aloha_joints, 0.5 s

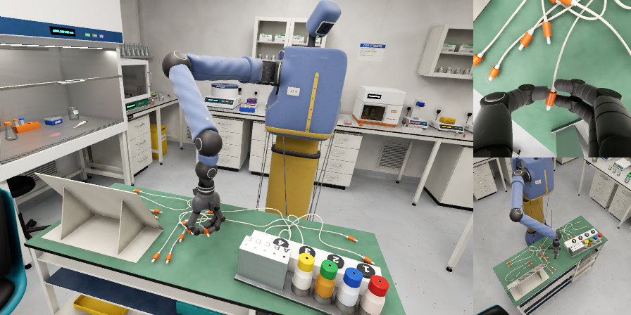R joints 96 33 -125 87 -58 6 3, 840 -258 73, 2 1 -100, -78 62 -1, 7, tips 0 -16 158, 15 12 160, -15 14 160. Torso joints 919. Base. Camera 1572 51 718, -89 -25 -38, -29 95 6
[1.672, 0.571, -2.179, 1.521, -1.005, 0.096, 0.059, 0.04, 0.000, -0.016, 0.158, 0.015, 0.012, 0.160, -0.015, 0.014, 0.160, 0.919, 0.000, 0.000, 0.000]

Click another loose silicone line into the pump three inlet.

[1.839, 0.699, -2.117, 1.768, -1.100, 0.001, 0.377, 0.00, 0.000, -0.001, 0.149, 0.015, -0.001, 0.153, -0.015, 0.000, 0.153, 0.918, 0.000, 0.000, 0.000]
